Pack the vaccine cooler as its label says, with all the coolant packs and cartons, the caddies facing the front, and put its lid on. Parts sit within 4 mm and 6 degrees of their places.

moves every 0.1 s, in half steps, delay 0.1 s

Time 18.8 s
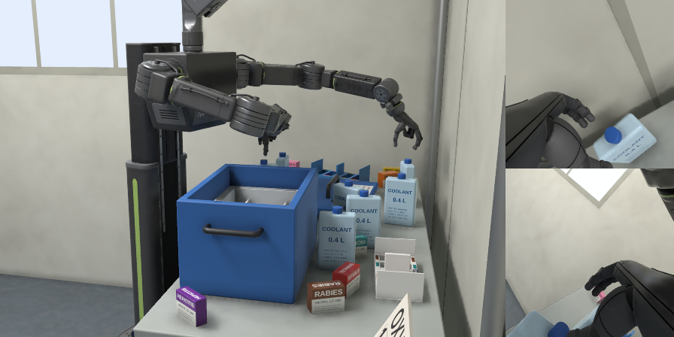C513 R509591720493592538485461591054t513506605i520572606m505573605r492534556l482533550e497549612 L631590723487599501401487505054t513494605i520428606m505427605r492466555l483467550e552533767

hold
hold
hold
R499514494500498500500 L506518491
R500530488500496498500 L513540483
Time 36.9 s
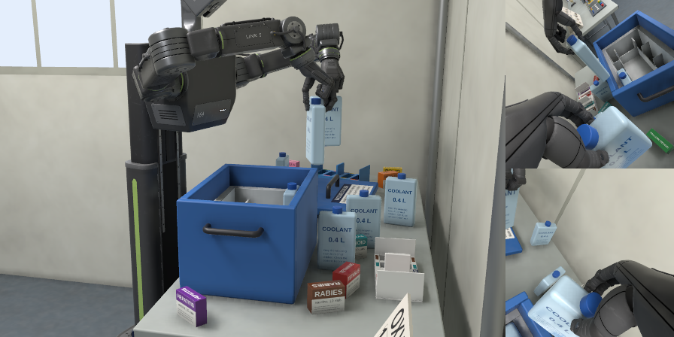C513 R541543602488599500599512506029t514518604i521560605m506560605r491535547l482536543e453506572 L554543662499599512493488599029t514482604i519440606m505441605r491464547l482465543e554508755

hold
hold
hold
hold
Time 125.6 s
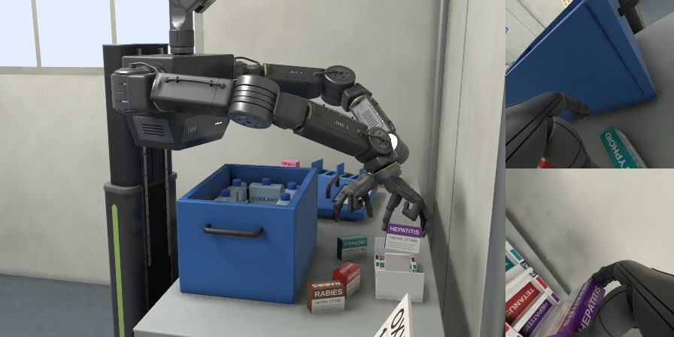C513 R585606544486596477598509481070t513498605i520581605m506580605r491536547l482535543e500533538 L566617599499600500596501529081t513510603i520411604m505411605r492466555l482467550e561535659

R496516499
hold
hold
hold
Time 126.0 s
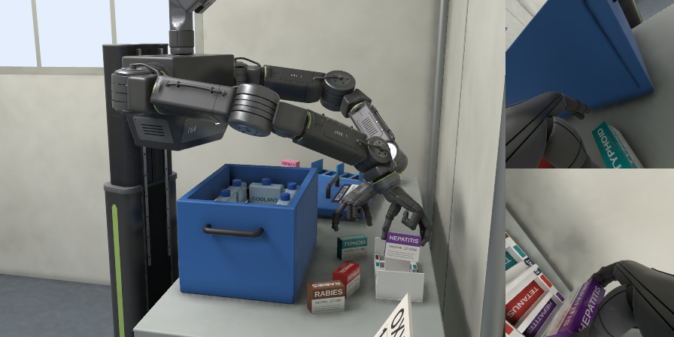C513 R585608544487596477598509481070t513498605i520581605m506580605r491536547l482535543e500535538 L566619599499600500596501529081t513510603i520411604m505411605r492466555l482467550e561536658

Rt499508501
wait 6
R496520501 L498522500500500498500
R496544501500498500500e501550514 L498546500t500497501i500503501m500503500
R494564499e497572517 L498560500
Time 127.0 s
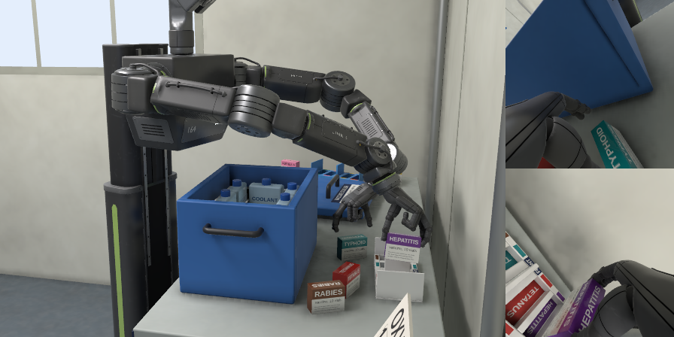C513 R585610544487596477598509481070t513498605i520581605m506580605r491536547l482535543e500536538 L566621599500600500596500529081t513510603i520411604m505411605r492466555l482467550e561537658

R491568496e491574516 L498558498t500492501m500503500e489550484
R489558494e493560516 L498538498t500492501i500504500m500506500e492540491
R491542496e497544517 L496518501500498498500i500504500
R494524499e499532514 Lt500499500i500499499m500506500
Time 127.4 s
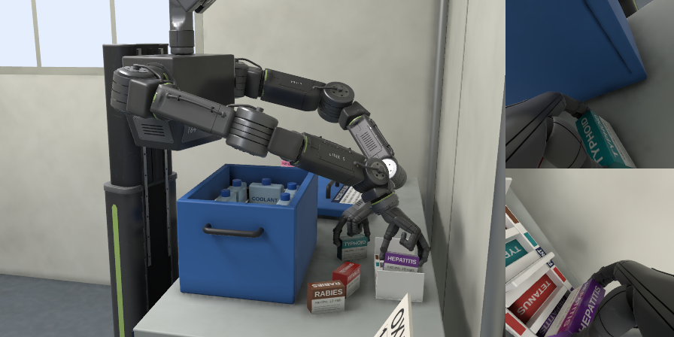C513 R584621543486596477598510482070t513498605i520581605m506580605r491536547l482535543e499547540 L566630599500600500596500529075t513503604i520416605m505416605r492466555l482467550e559544656

R498512502e499522516 Li500497500m500506500
R501506504e501518518 Lt500497500i500501500m500501500
R503502506e506516521 Lt500491501i499506501m500502500r500500499
R503502506e504516522 Lt500486501i499509501m500504500r500500497l500500498
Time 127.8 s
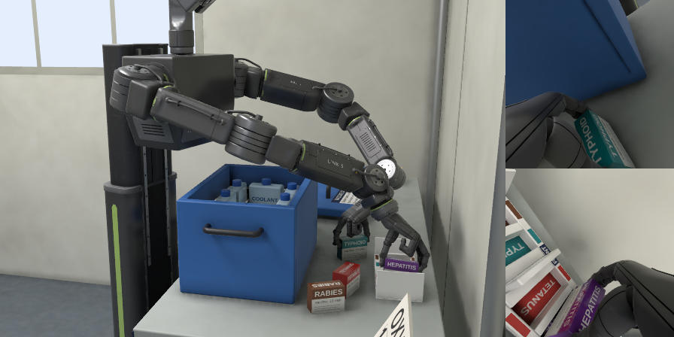C513 R585624543487596477598509482070t513498605i520581605m506580605r491536547l482535543e498551542 L566631599501600500595499530073t513503604i520416605m505419605r492466555l482467550e559545656

R503504504e504516522 Lt500485501m500507500
R498508500504500497500e500518510 Li500505501
R495512497507500495500e491520498 Lt500486501i500506501m500508501r500500498l501500498
R490514490516502489500e481522475 Lr500500498
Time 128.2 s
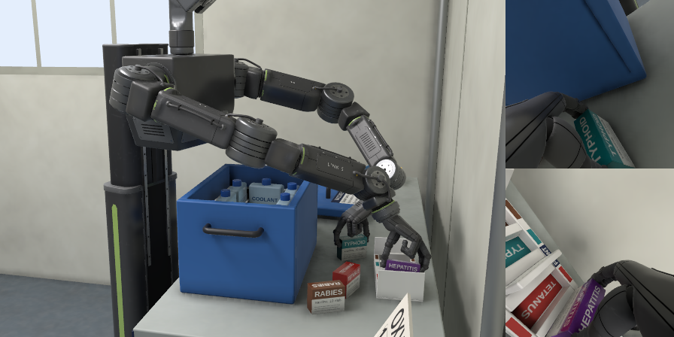C513 R586626544488597479598509482070t513498605i520581605m505580605r491536547l482535543e498554544 L566631599501600500595499530070t512501604i520418605m505419605r492466552l482467548e559545656

R485516485524502485500e470524457 Lm500508500r500500498l500500498
R482514481529502482500
R482514481529502482500 Lr500500498l500500498
R487508486520500486500
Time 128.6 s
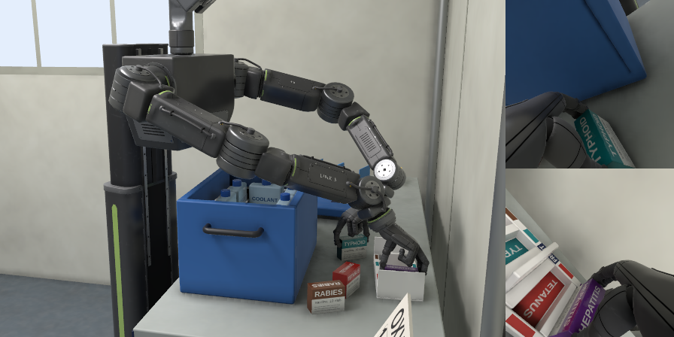C513 R584629542495600492598504482070t513498605i520581605m506580605r491536547l482535543e494557538 L566631599501600500595499530069t513501604i520419606m505419605r492466551l482467546e559545656

hold
R496498499504500497500 Lr499499498l500499499
R496498501
hold
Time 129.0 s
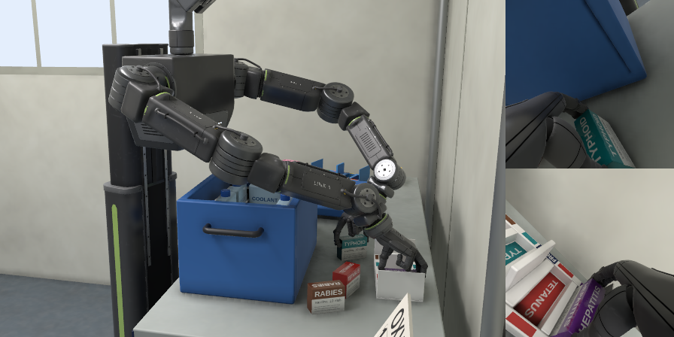C513 R583630541499600499598500482070t513498605i520581605m506580605r491536547l482535543e491559534 L566630599501600500595499530069t513501604i520419606m505419605r492466549l482466544e559545656

Rt499506501i500498501m500494500 L498496500
Rt500502500i500499500m500498500 L498480498500496500500r500499499l500499499
R496496501t500499500i500501500m500501500 L498462498500490500500
R496494501t500499500i500501500m500502500 L498450498500478498500
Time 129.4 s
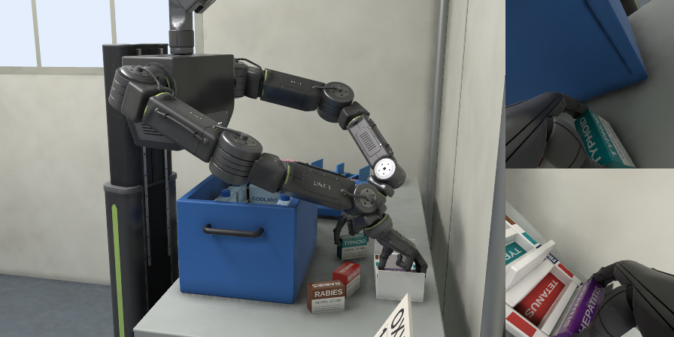C513 R583630541499600499598500482072t512497605i520581606m506580605r491536547l482535543e491559534 L566629599501600500595499531069t513501604i520419606m505419605r491465548l482465543e559544657

R496490501t500499500i500502500m500502500 L498450500498466498500
R496472501t500498500i500503500m500502500 L498450500498458498500
R492450500m500502500 L500452500498454498500e503462546
R472426491508492499500t500495499i500505499m500507500r500499502l500500501 L499452496497454496500
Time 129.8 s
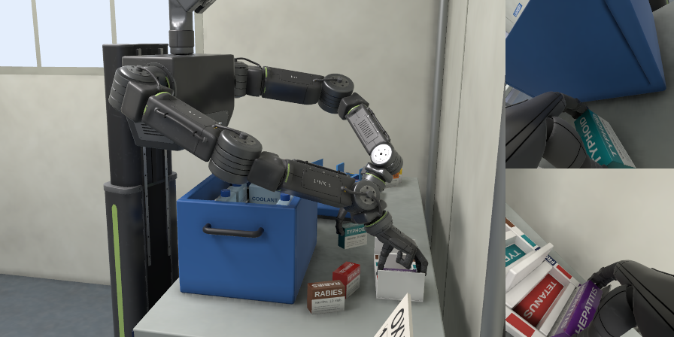C513 R583627541499600499598500482077t512494604i520585605m506583605r491536547l482535543e490559533 L566621598502600499587499550069t513501604i520419606m505419605r491465547l482465543e560539664

R446416482514484497500r500499503l501498504 L501452494497452496500
R413430468522476498500r501497504l500499503 L500452492497452496500
R386452458526472497500r500499505l501498505e390480392 L500452492499454496500
R371474453530468498500 L502454491499454496500
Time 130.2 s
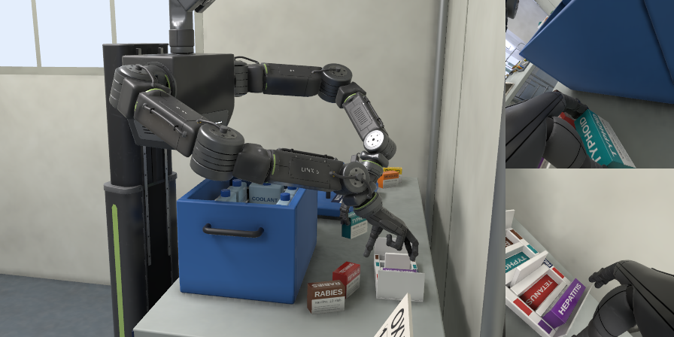C513 R571614536500600509600500494081t512490603i520589604m506589605r492533551l482534546e477553514 L567612597505600499566497575069t513501604i520419606m505419605r491465547l482465543e560530673

R365488452531468500500r500501503l501499503 L502454491499454496500
R365502452531468502500r500500502 L506456489497454496500e495464519
R373514455529470503500r500500502l500500501 L508456486499454496500e495470517
R400528464525474503500l500500501 L509458484499454496500e496474511
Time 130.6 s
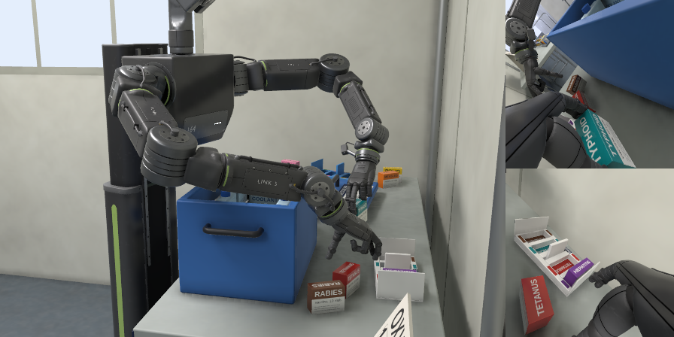C513 R548613528497597525599500512081t512490603i520589604m506589605r492534555l482533549e456552502 L568604595508600500543496590069t513501604i520419606m505419605r491465547l482465543e559523677

R430536476521480502500 L511458482499454496500e497474505
R461530487513488502500 L512460479499454496500e498480500
R483516495506494501500 L514464477501454496500e499484496
L516466475501452496500e502490487
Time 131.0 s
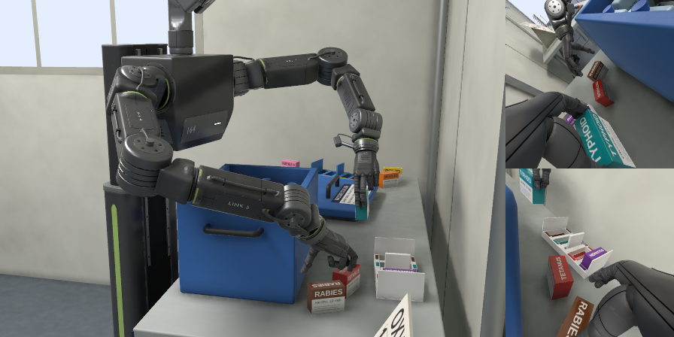C513 R540618525493594533598500521081t512490603i520589604m506589605r491534555l482533550e449556501 L571598592510600503520496598069t513501604i520419606m505419605r491465547l482465543e559520678

L519470472501452496500
L521472470501452496500
L522476467501452496500
L522480465501452496500
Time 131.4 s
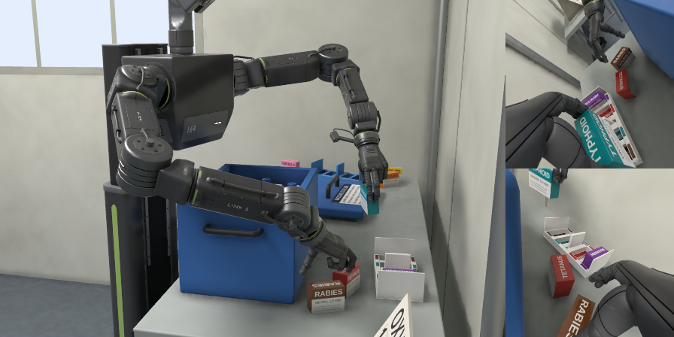C513 R539619525493594534598500522081t512490603i520589604m506589605r491534556l482533550e449556501 L574593588511599507492494599069t513501604i520419606m505419605r491465547l482465543e559517676

L524484463501452496500
L524488463501454496500
L524492463501454496500
L524496465501454496500e502500436
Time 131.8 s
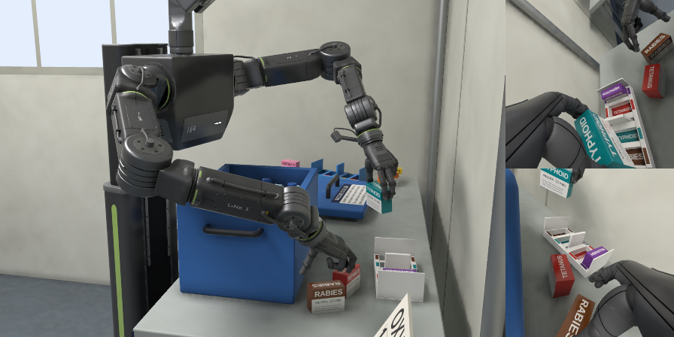C513 R539619525493594534598500522081t512490603i520589604m506589605r491534556l482533550e449556501 L580591580510599512461493592069t513501604i520419606m505419605r491465547l482465543e560515666

L526500465504452497500
L526504465504452497500
L524510465504452497500
L520518468504454497500
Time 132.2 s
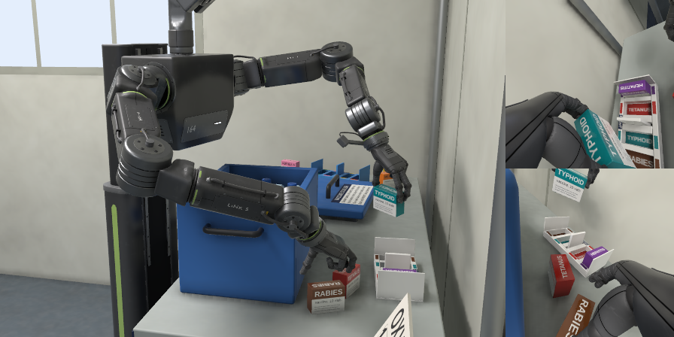C513 R539619525493594534598500522081t512490603i520589604m506589605r491534556l482533550e449556501 L584591574507598516436492576069t513501604i520419606m505419605r491465547l482465543e560516655

L519524472504454497500
L518530476504454497500
L514534479504454497500e487526431
L509538484504454497500
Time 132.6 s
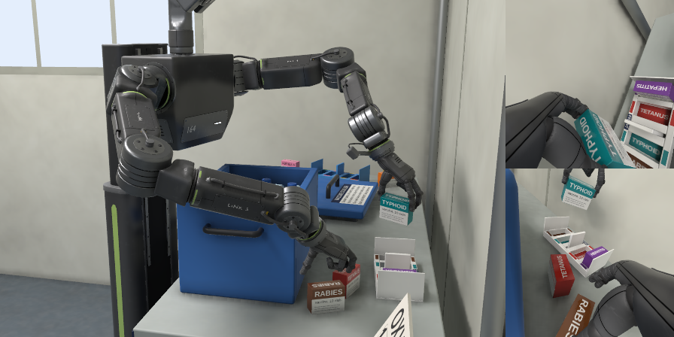C513 R539619525493594534598500522081t512490603i520589604m506589605r491534556l482533550e449556501 L587596570503598520419491558069t513501604i520419606m505419605r491465547l482465543e559519646

L508540488504454497500
L505542495504454499500
L504540497504456499500
R498498502 L502534500504464499500
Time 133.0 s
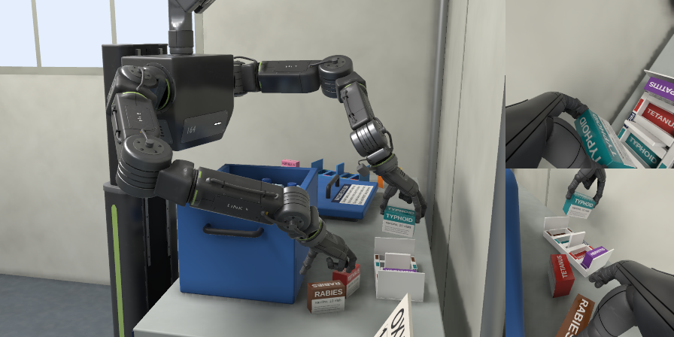C513 R539619525493594534598500522081t512490603i520589604m506589605r491534556l482533550e449556501 L589604568497597523405490530069t513501604i520419606m505419605r491465547l482465543e556526634

L500526500502472500500
L500516500502482500500
hold
L498500502500498498500
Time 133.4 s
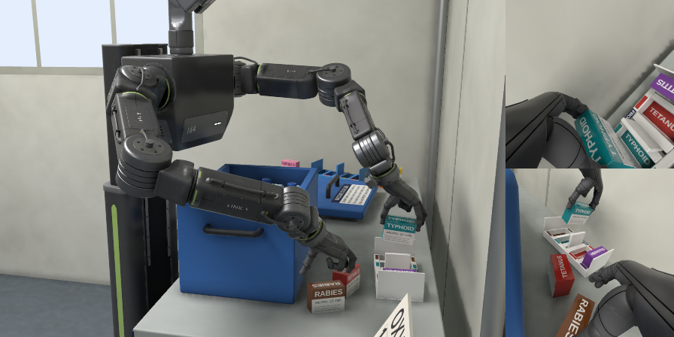C513 R539619525493594534598500522081t512490603i520589604m506589605r491534556l482533550e449556501 L589608567494597524402489517069t513501604i520419606m505419605r491465547l482465543e555530630

hold
hold
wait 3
R501498504 L501498504
R501498506 L501498506
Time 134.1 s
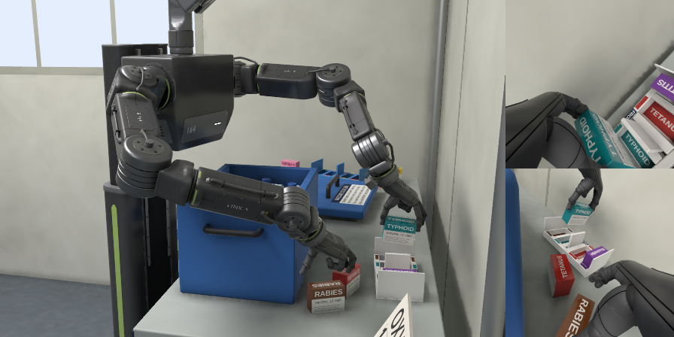C513 R539619525493594534598500522081t512490603i520589604m506589605r491534556l482533550e449556501 L589608567494597523402490517069t513501604i520419606m505419605r491465547l482465543e555530630

hold
Li501505501m499507500r500499500
hold
hold
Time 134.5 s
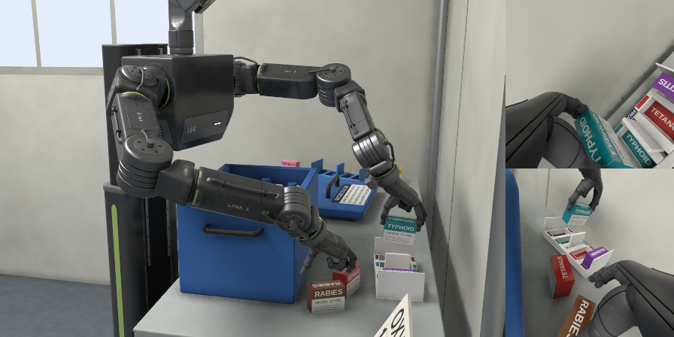C513 R540619525493594534598500522081t512490603i520589604m506589605r491534556l482533550e449556501 L589608568494597523402490517069t513501604i520419606m505419605r492464547l482465543e555530630

R500514502 L500520502502500500500
R500532502498498500500 L500544502502498500500e488528480
R500548500 L497564507
R500552502t500502501i500497501m500497500 L496568509
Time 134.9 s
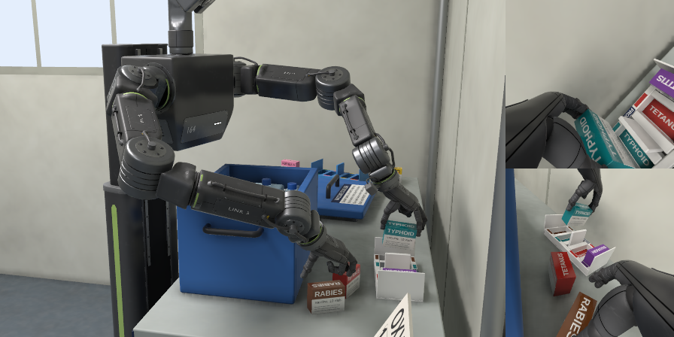C513 R540622525492594533597500522081t512490603i520589604m506589605r491534556l482533550e450557502 L590613568494597524402490517069t513501604i521419606m505419605r492464547l482465543e554532629

R498548502t500504501i500498501m500498500 L494556509
R499540504t500509502i500496501m500496500r500500498l500500498 L495540507
R498524502t500504501i500497501m500497500r501500500l501500500 L496524503
R498512502t501500500i500497500m500496500r500500501l500500501 L500514500
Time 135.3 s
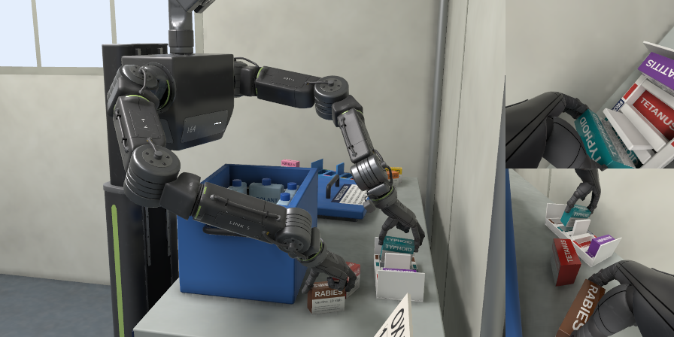C513 R540630525492594533597500522080t513493604i520586605m506586605r492534554l482533549e452562505 L589623569494597524402490516069t513501604i521419606m505419605r492464547l482465543e552539627

Rt500499500i500501500m500495500r500500501l500500501 L504508497
L505504493
Rm500495500 L505504493
Rt499502501i499497501m499500500 L504504497
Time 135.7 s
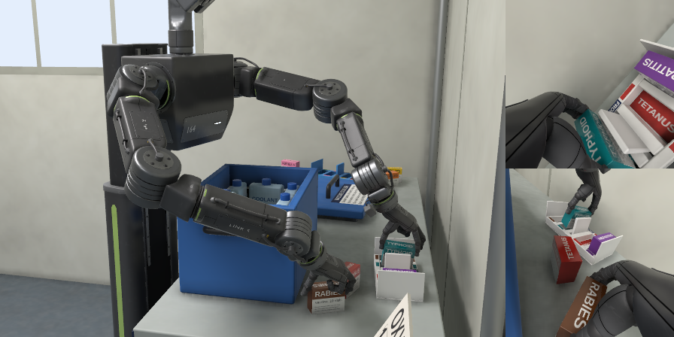C513 R540631525492594533597500523081t514491604i520588605m506582605r492534556l482533550e452563505 L590624568494597524402490516069t513501604i521419606m505419605r492464547l482465543e552540626

Rt499507502i499494502m500498500r500500499l500500499 L500508502496500499500e499516504
Rt500513503i499492502m500497500r500500497l501500498 L497512507491500498500e505520517
Rt500514503m500495500 L496516513483500495500e515522536
Rl501501498 L495516519475500495500
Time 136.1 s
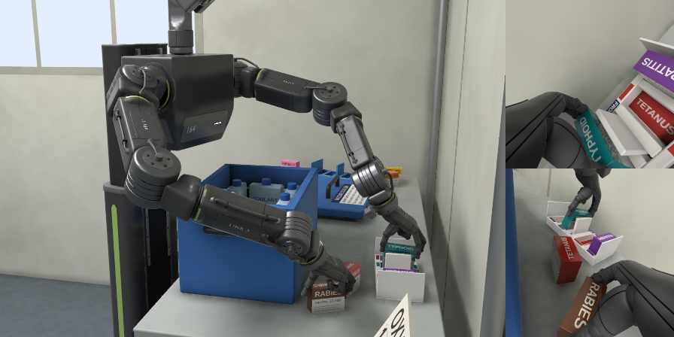C513 R540631525492594533597500523078t513493604i520586605m505582605r492534554l482533549e452563505 L590626568495598521402491517069t512501604i521419606m504419605r492464547l482465543e552542626

Rm500494500r500500498l501500498 L494516521468498494500
Rt500509502r500500498 L492514524468498494500
Ri500494501r500500498l500500498 L493510518477498496500
hold
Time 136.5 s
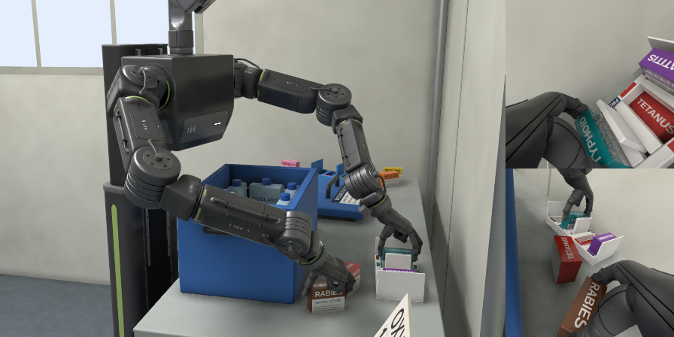C513 R540631525492594533597500523076t513494605i520585606m505581605r492534552l483533547e452563505 L589629571499600504401499517069t512501604i521419606m505419605r492464547l482465543e555544636

Rt500511502r500500498l500500498
hold
hold
R498472502i500496501m500494500r500501498l500501499 Lt500493501i500503500m500504500
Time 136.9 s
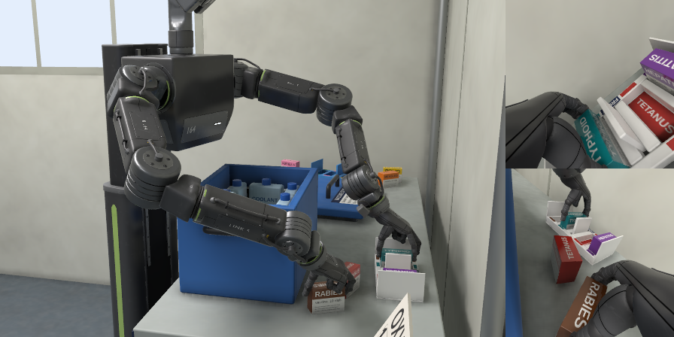C513 R540631525492594533597500523074t514495605i520583606m505581605r492534550l482533545e452563505 L589629571499600501401499516069t512501604i521419606m505419605r492464547l482465543e556544639

R501442504e495468485 L498496502t501500500i500501500m500501500
R507406505e496452476 L498494502t500501500i500499500m500499500
R512386510500502500500e500444476 L498490502t500501500i500498500m500498500
R524384518502506502500t500508501r499501499l500501499e511446482 L498472502t500501500m500497500
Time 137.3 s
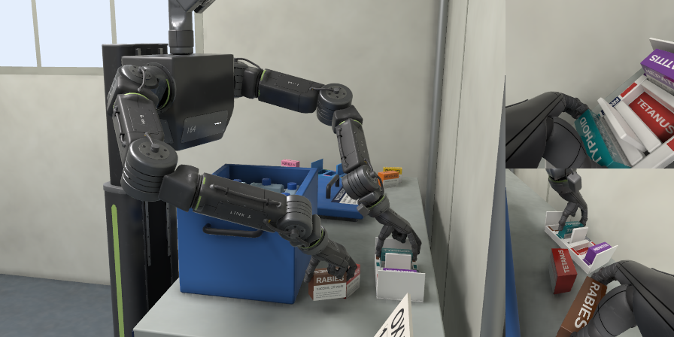C513 R541618526492594533598500522074t513496605i520584606m506581605r492534548l482534544e451556501 L589629571499600501401499516073t513503604i521417605m505418605r492464547l482465543e556544639

R533394524504512501500 L498450502500502500500t500499500m499500500
R536420528507522503500 L497422505498512498500t500505499i500495499m500495500r500500501l500500501
R533444526509534504500 L496404509494524499500t500507499m500494500r500502503l501502502
R533464524511540506500 L490394514491534498500i499496499m501494500r500501502l500501502e521430569
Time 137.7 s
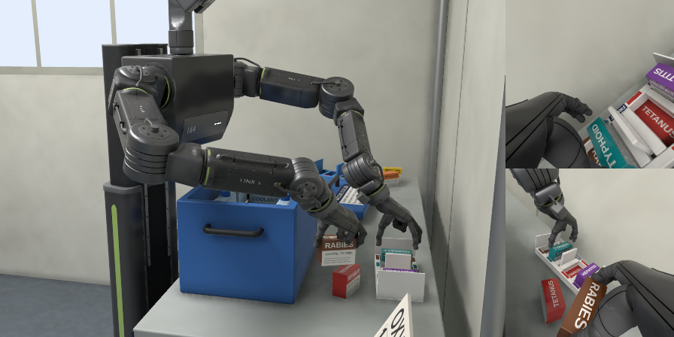C513 R546604529494593536599501513073t513497605i520583606m506581605r491535547l482535543e453550500 L589620571500600501402500520078t513505604i521414605m504415605r492464548l482465543e558540641

R533474524513544506500 L485392519489542498500i499498500r500501505l500502504e518428576
R535480526513544506500 L478394526488546500500l500501504e510430586
R536486528513546504500 L472398534488546500500r500500502l500500503
R538490529513544502500 L464404545488546502500r500500502l500500502
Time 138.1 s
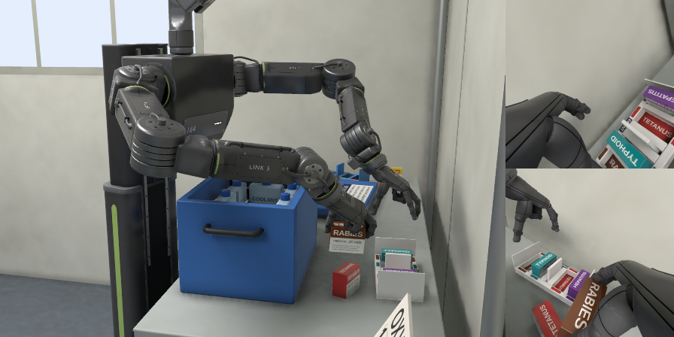C513 R553599534502590544599506484073t513497605i520583606m506581605r491535547l482535543e457546500 L586599575500600493412504546081t513511603i520411604m505411605r492465553l482467548e561525659

R536496528513546502500 L457412553488546502500
R535502526514544501500 L450420560489546504500l501500501
R533510524512542500500 L445428565489548504500r500500501l501500501e476466608
R526524522510530498500 L440438570489548504500e468470610
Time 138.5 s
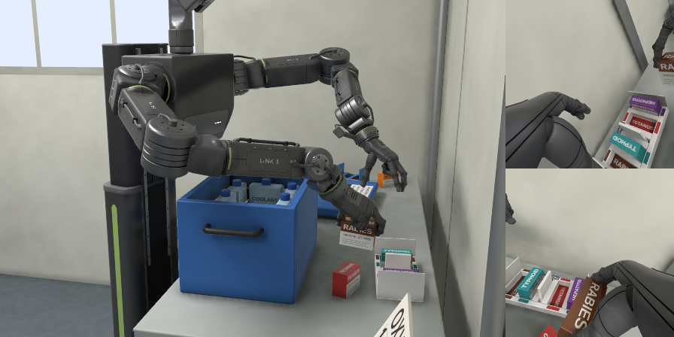C513 R559599538512587549592509462073t513497605i520583606m506581605r491535547l482535543e461547502 L579586583497599488425506566081t513511603i520411604m505411605r492465554l482467549e560519673

R519538517504518499500 L437448575487548507500e461480607
R512530510t500509502i500493501m499491500r500501499 L433456578487546508500r500501501e456500610
R505516505 L432464580489546508500e451516607
L430472582489546508500
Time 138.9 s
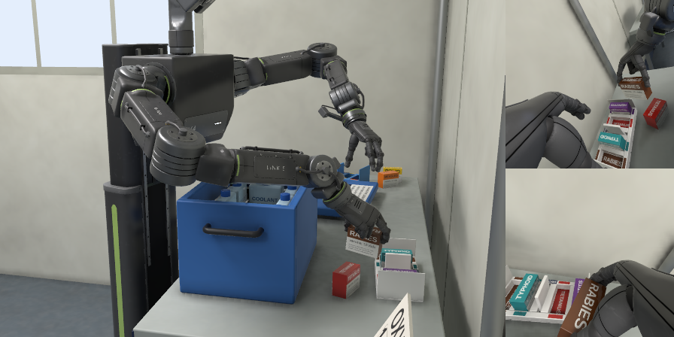C513 R563605541517585550588510453072t513496605i520581606m505580605r491536547l482535543e465552506 L566577597489598482449510585081t513511603i520411604m505411605r492466555l482467550e551517698

Rt501511502i500496501 L428478583491548508500
L428484583492548510500
L428488583492548510500
L428494583492548512500
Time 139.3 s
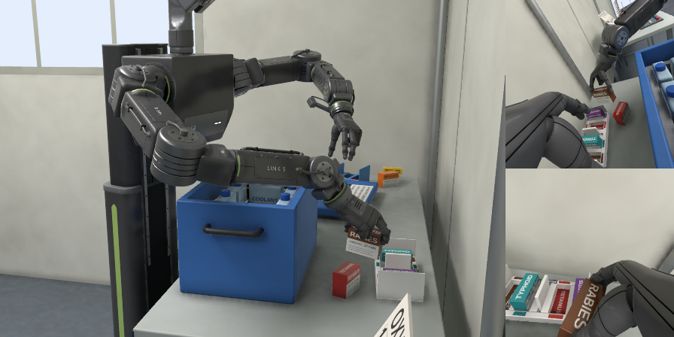C513 R563605541517585549588510453073t513495605i520582606m505580605r491536547l482535543e465552506 L555574610481596481471513595081t513511603i520411604m505411605r492466555l482467550e542521710

L428498583492548512500
L430506580494546511500
L433516576494544511500
L448528557496538511500
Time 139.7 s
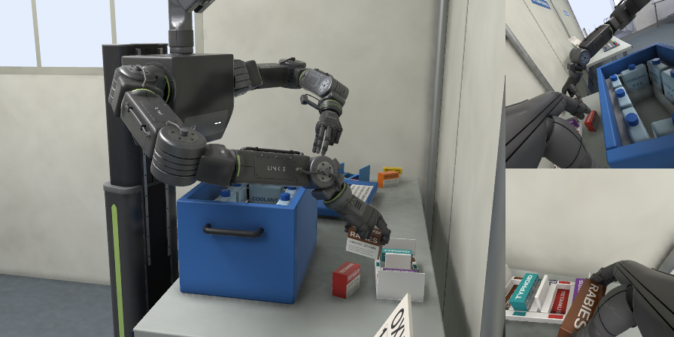C513 R563605541517585549588510453073t514496605i520582606m505580605r491536547l482535543e465552506 L543574624471594483496517599081t513511603i520411604m505411605r492466555l482467550e531528722

L465534539498530511500
L483528519499520506500
hold
hold
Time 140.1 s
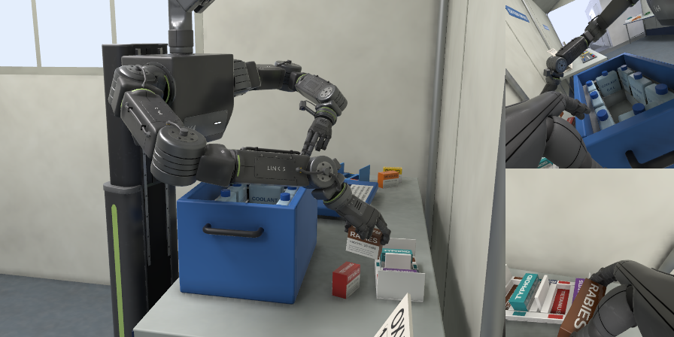C513 R564605541517585549588510453073t514496605i520582606m505580605r491536547l482535543e465552506 L537579631464592487513519597081t513511603i520411604m505411605r492466555l482467550e527530724

R496498501
hold
hold
hold
R498498498t499511501i499495500m501492500 L496500499
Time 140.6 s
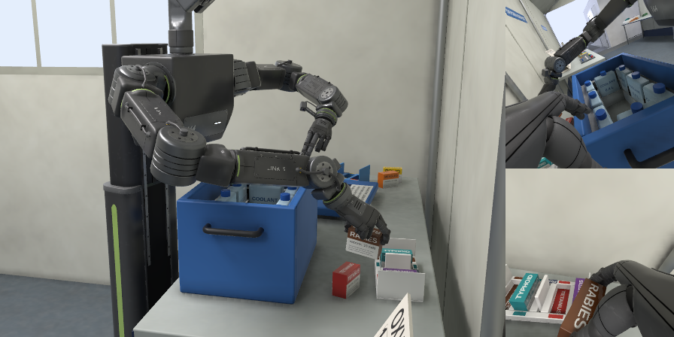C513 R563605541517585549588509453073t514496605i520582606m505580605r491536547l482535543e465553506 L537579631464592487513519597081t513511603i520411604m505411605r492466555l482467550e527530724

L495500497
hold
R498498498
hold
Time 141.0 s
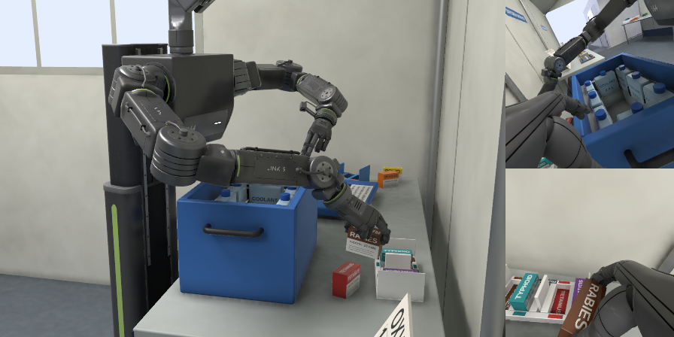C513 R563605541517585549588510453070t513497605i520581605m505580606r491536547l482535543e465552506 L537579630464592487513519597081t513511603i520411604m505411605r492466555l482467550e527530724

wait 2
B501500504
B504500517
B507501535
Rt501509502m500491500 B510501551
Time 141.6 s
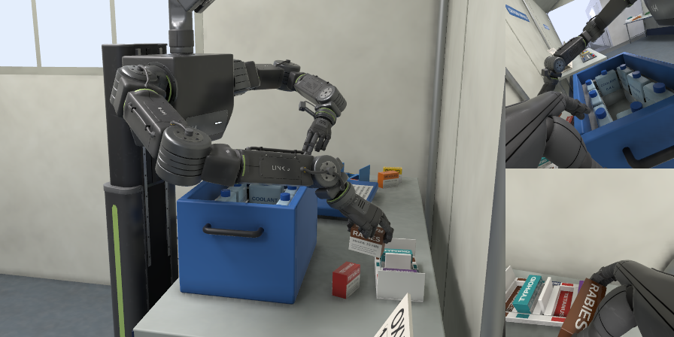C513 R567605544516585550589509456070t513497605i520581605m505580606r491536547l482535543e467552506 L537579633464592486510519598081t513511603i520411604m505411605r492466555l482467550e526530725

B512501561
B513501565
B513501562
B511501553
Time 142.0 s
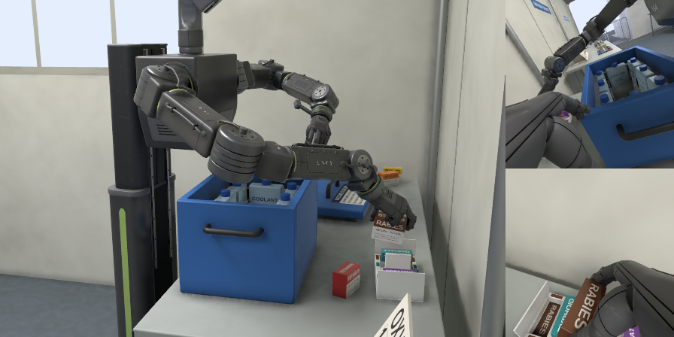C513 R586605569505585552596510475072t513496605i520581605m505580606r491536547l482535543e498552512 L539579650468592479490519598081t513511603i520411604m505411605r492466555l482467550e508530739

B508501538
B504501520
hold
hold
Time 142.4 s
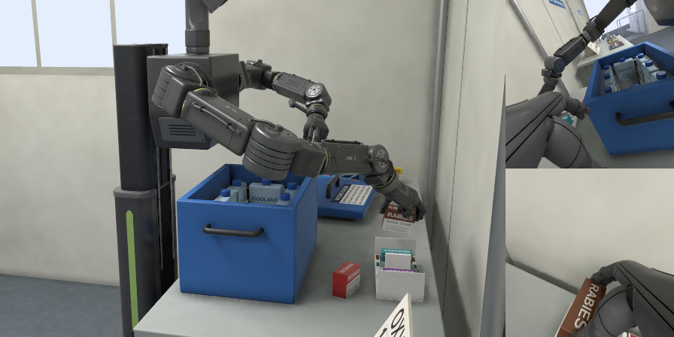C513 R592605579501585552598510482072t513496605i520581605m505580606r491536547l482535543e508552515 L539579656469592476482519597081t513511603i520411604m505411605r492466555l482467550e501530742

hold
hold
hold
hold
